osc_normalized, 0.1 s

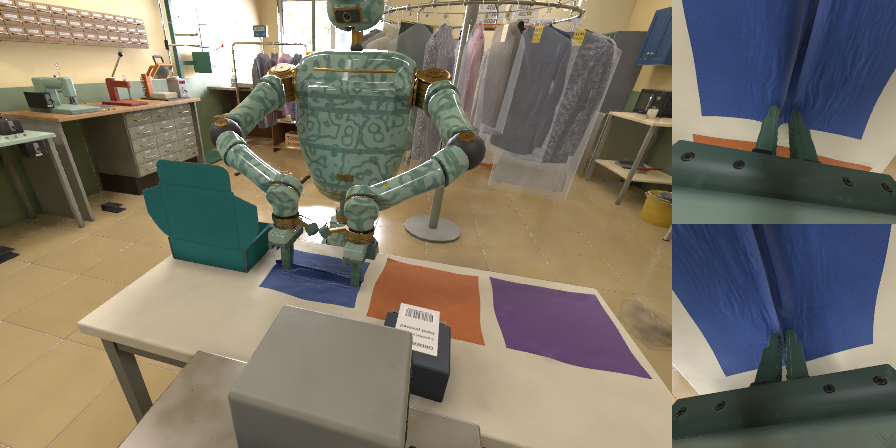R 471 -80 833, 0 0 -100, 100 -8 0, 7. L 488 114 833, 0 -1 -100, -100 8 0, 13. Base. Camera 1145 218 1328, -87 -21 -45, -25 97 2

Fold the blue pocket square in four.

[0.000, -0.002, 0.009, 0.000, 0.000, 0.000, 0.93, 0.000, 0.000, 0.009, -0.003, 0.002, 0.000, 0.88, 0.000, 0.000, 0.000]
